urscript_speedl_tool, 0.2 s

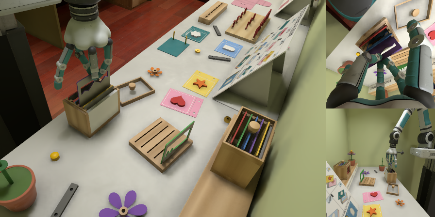R -139 410 525, 4 100 -5, 83 -7 -55, 2, tips 0 -7 145, 90 -29 145, 6 7 147, -7 7 147, -89 -29 145. Camera 593, 7 70 71, 99 -10 0

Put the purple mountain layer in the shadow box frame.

speedl(in_tool([-0.009, -0.003, 0.087, 0.00, 0.09, 0.00]), a=5)
rq_move(255)
set_thumb([0.000, 0.000, 0.000])
set_index([0.000, 0.000, 0.000])
set_middle([0.000, 0.000, 0.000])
set_ring([0.000, 0.000, 0.000])
set_little([0.000, 0.000, 0.000])
